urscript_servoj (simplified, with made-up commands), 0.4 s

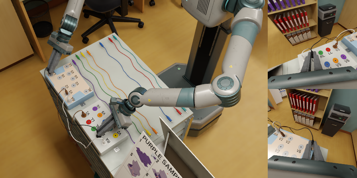R joints 83 39 -102 78 56 -35 46, 869 -250 82, 68 18 -71, 26 -97 0, 11. L joints 84 36 -104 84 49 -39 56, 850 200 84, 68 -18 -71, -26 -97 0, 10. Torso joints 741. Base. Camera 1055 734 1241, -33 -45 -83, -81 59 0
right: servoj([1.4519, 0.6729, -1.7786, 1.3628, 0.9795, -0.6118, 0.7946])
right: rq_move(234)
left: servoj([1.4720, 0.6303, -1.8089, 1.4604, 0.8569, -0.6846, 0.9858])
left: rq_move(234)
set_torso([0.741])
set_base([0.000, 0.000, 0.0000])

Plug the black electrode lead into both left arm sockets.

right: servoj([1.4378, 0.6680, -1.7762, 1.3510, 0.9717, -0.6023, 0.7953])
right: rq_move(255)
left: servoj([1.4740, 0.6245, -1.8344, 1.4502, 0.8477, -0.6634, 1.0051])
left: rq_move(254)
set_torso([0.739])
